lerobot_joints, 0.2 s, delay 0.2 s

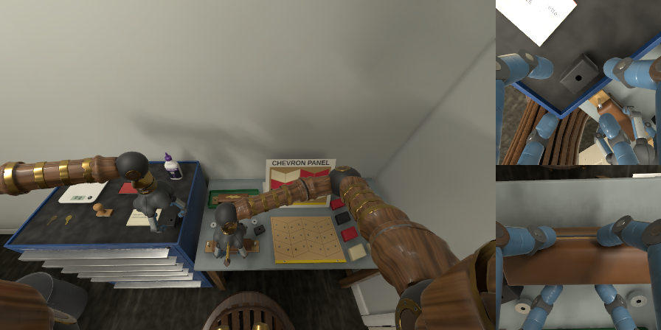R joints 22 64 -113 119 56 -85 63, 397 52 63, 0 0 -100, 75 66 0, 74, tips 0 -47 178, 45 -4 177, -3 46 178, -47 4 177. L joints 70 95 -108 136 80 -74 -115, 466 298 242, 0 -1 -100, 100 -3 0, 83, tips 0 51 179, 51 0 178, 0 -51 179, -51 0 179. Torso joints 442. Base. Camera 116 -2 886, 68 -4 -73, -6 -100 0
{"right_j1.pos": 22.0, "right_j2.pos": 64.0, "right_j3.pos": -113.1, "right_j4.pos": 119.2, "right_j5.pos": 56.1, "right_j6.pos": -84.7, "right_j7.pos": 63.1, "right_grip.pos": 38, "right_thumb_x.pos": 0.0, "right_thumb_y.pos": -46.8, "right_thumb_z.pos": 178.0, "right_index_x.pos": 44.8, "right_index_y.pos": -4.0, "right_index_z.pos": 176.8, "right_middle_x.pos": -2.8, "right_middle_y.pos": 46.5, "right_middle_z.pos": 177.6, "right_ring_x.pos": -46.6, "right_ring_y.pos": 4.5, "right_ring_z.pos": 177.3, "left_j1.pos": 70.0, "left_j2.pos": 94.8, "left_j3.pos": -107.7, "left_j4.pos": 136.5, "left_j5.pos": 80.4, "left_j6.pos": -74.0, "left_j7.pos": -114.8, "left_grip.pos": 42, "left_thumb_x.pos": 0.0, "left_thumb_y.pos": 51.4, "left_thumb_z.pos": 179.2, "left_index_x.pos": 51.1, "left_index_y.pos": 0.4, "left_index_z.pos": 178.4, "left_middle_x.pos": 0.2, "left_middle_y.pos": -51.0, "left_middle_z.pos": 178.8, "left_ring_x.pos": -51.4, "left_ring_y.pos": 0.0, "left_ring_z.pos": 179.1, "t1.pos": 441.9, "forward.pos": 0.0, "left.pos": 0.0, "turn_left.pos": 0.0}

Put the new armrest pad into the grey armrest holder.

{"right_j1.pos": 22.0, "right_j2.pos": 63.9, "right_j3.pos": -113.2, "right_j4.pos": 119.1, "right_j5.pos": 56.0, "right_j6.pos": -84.7, "right_j7.pos": 63.1, "right_grip.pos": 43, "right_thumb_x.pos": 0.0, "right_thumb_y.pos": -50.8, "right_thumb_z.pos": 178.0, "right_index_x.pos": 48.7, "right_index_y.pos": -3.0, "right_index_z.pos": 176.8, "right_middle_x.pos": -1.8, "right_middle_y.pos": 50.9, "right_middle_z.pos": 177.6, "right_ring_x.pos": -50.6, "right_ring_y.pos": 3.5, "right_ring_z.pos": 177.3, "left_j1.pos": 70.0, "left_j2.pos": 94.8, "left_j3.pos": -107.6, "left_j4.pos": 136.5, "left_j5.pos": 80.4, "left_j6.pos": -74.1, "left_j7.pos": -114.7, "left_grip.pos": 42, "left_thumb_x.pos": 0.0, "left_thumb_y.pos": 51.4, "left_thumb_z.pos": 179.3, "left_index_x.pos": 51.0, "left_index_y.pos": 0.6, "left_index_z.pos": 178.5, "left_middle_x.pos": 0.2, "left_middle_y.pos": -51.1, "left_middle_z.pos": 178.7, "left_ring_x.pos": -51.5, "left_ring_y.pos": 0.1, "left_ring_z.pos": 179.0, "t1.pos": 441.9, "forward.pos": 0.1, "left.pos": 0.0, "turn_left.pos": 0.0}
